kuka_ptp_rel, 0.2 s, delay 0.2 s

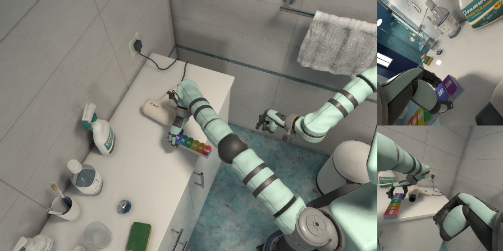R joints 130 30 -92 111 -152 75 -61, 471 162 176, 18 54 -82, 98 -3 20, 0, tips 18 37 68, 15 40 104, 5 37 63. L joints 107 40 -132 27 -115 134 -106, 609 421 64, -12 1 -99, 62 -78 -8, 34, tips 13 -14 104, 18 -61 105, 4 -61 105. Torso joints 171. Camera 29 556 1195, 47 -15 -87, -40 -91 -6

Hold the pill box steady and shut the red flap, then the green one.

R: PTP_REL {A1 -0.07, A2 -0.06, A3 -0.03, A4 -0.06, A5 -0.04, A6 -0.04, A7 0.02}
L: PTP_REL {A1 -2.26, A2 3.72, A3 7.83, A4 3.77, A5 -5.85, A6 -9.32, A7 -1.53}
L: GRIP(19.7)
